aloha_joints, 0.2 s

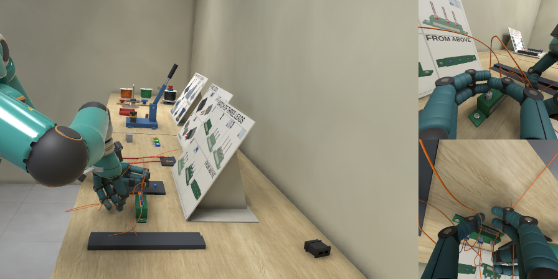R joints 72 41 -67 119 53 -83 -39, 410 -26 31, 23 18 -96, -61 79 0, 11, tips 0 -15 146, 12 14 146, -12 13 146. L joints 25 41 -40 108 51 2 77, 480 34 67, 65 -76 -2, -76 -65 4, 0, tips 0 7 130, 12 -4 132, -12 -4 131. Torso joints 450. Base. Camera 420 -1020 435, 21 95 -22, 98 -19 9
[0.441, 0.708, -0.706, 1.891, 0.886, 0.037, 1.337, 0.00, 0.000, 0.007, 0.130, 0.012, -0.004, 0.132, -0.012, -0.004, 0.131, 1.261, 0.724, -1.164, 2.078, 0.928, -1.453, -0.675, 0.09, 0.000, -0.015, 0.146, 0.012, 0.014, 0.146, -0.012, 0.013, 0.146, 0.450, 0.000, 0.000, 0.000]

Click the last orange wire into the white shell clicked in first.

[0.343, 0.578, -0.592, 1.912, 0.829, -0.047, 1.272, 0.00, 0.000, 0.001, 0.126, 0.012, 0.002, 0.129, -0.012, 0.001, 0.128, 1.261, 0.725, -1.164, 2.078, 0.928, -1.453, -0.675, 0.09, 0.000, -0.015, 0.146, 0.012, 0.014, 0.146, -0.012, 0.013, 0.146, 0.450, 0.000, 0.000, 0.000]
